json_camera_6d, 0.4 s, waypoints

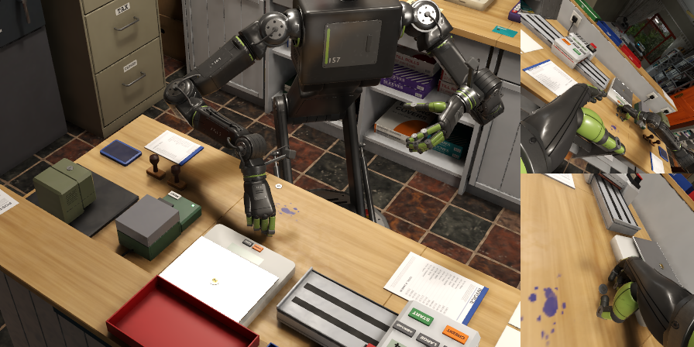R 14 144 1857, 0 76 66, 23 64 -73, 18, tips 17 24 107, 17 70 108, 6 43 74, -10 40 66, -22 39 60. L 372 -124 1755, -95 14 27, 5 -79 61, 96, tips 15 12 123, 21 -106 124, 4 -106 125, -13 -107 122, -28 -104 102. Camera 1327, 0 -76 -65
{"right": {"position": [0.014, 0.144, 1.857], "rotation": [0.973, -0.153, 0.176, 0.233, 0.637, -0.735], "gripper": 0.018, "thumb": [0.017, 0.024, 0.107], "index": [0.017, 0.070, 0.108], "middle": [0.006, 0.043, 0.074], "ring": [-0.010, 0.040, 0.066], "little": [-0.022, 0.039, 0.060]}, "left": {"position": [0.372, -0.124, 1.755], "rotation": [-0.297, -0.593, -0.748, 0.051, -0.792, 0.608], "gripper": 0.096, "thumb": [0.015, 0.012, 0.123], "index": [0.021, -0.106, 0.124], "middle": [0.004, -0.106, 0.125], "ring": [-0.013, -0.107, 0.122], "little": [-0.028, -0.104, 0.102]}}

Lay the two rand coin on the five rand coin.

{"right": {"position": [0.016, 0.158, 1.862], "rotation": [0.973, -0.152, 0.176, 0.232, 0.637, -0.735], "gripper": 0.016, "thumb": [0.017, 0.024, 0.107], "index": [0.017, 0.070, 0.108], "middle": [0.006, 0.043, 0.075], "ring": [-0.010, 0.040, 0.066], "little": [-0.021, 0.039, 0.060]}, "left": {"position": [0.372, -0.124, 1.755], "rotation": [-0.296, -0.594, -0.748, 0.051, -0.792, 0.609], "gripper": 0.096, "thumb": [0.015, 0.012, 0.123], "index": [0.021, -0.106, 0.124], "middle": [0.004, -0.106, 0.125], "ring": [-0.013, -0.107, 0.122], "little": [-0.028, -0.104, 0.102]}}
